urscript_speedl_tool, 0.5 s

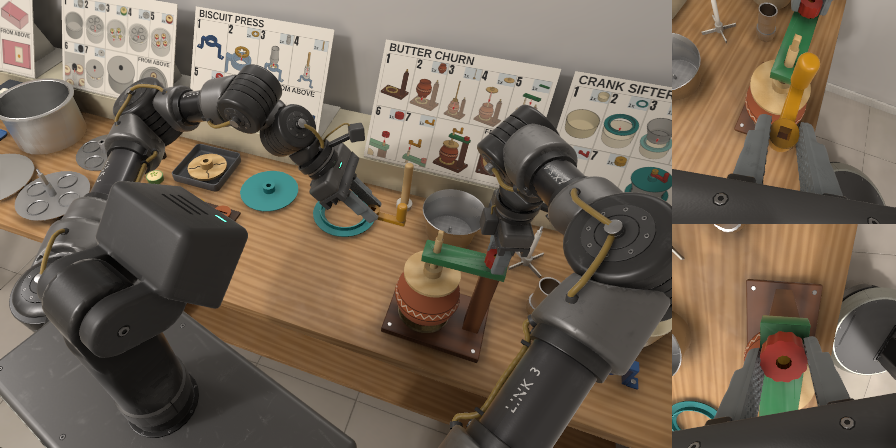R 280 679 532, 0 100 0, -7 0 -100, 36. L 57 622 602, 68 71 -18, -24 -1 -97, 23. Camera 931, -1 74 67, 100 1 0

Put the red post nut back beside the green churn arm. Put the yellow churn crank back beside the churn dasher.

speedl(in_tool([0.000, -0.001, 0.001, 0.01, 0.00, 2.01]), a=5) # right
rq_move(255) # right
speedl(in_tool([0.000, 0.000, 0.000, 0.00, 0.00, 0.00]), a=5) # left
rq_move(255) # left
